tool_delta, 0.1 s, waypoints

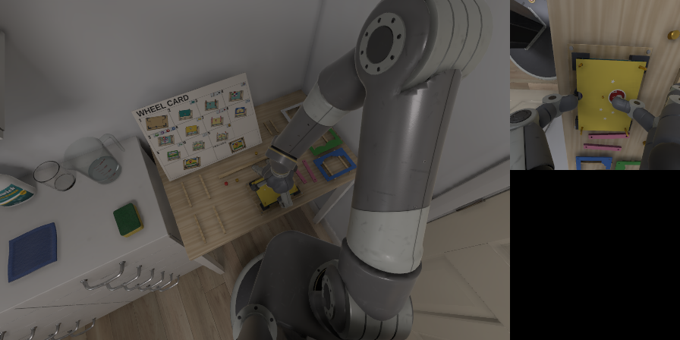R 78 817 342, 0 100 1, -44 -1 90, 54, tips 0 -39 161, 30 122 160, 0 38 164, -30 121 160. Base. Head 20 62. Camera 861, 0 88 47, 100 0 0

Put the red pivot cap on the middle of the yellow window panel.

R500500500500500500499t500500499i500502498m500499500r500503497 B500500500 E498500
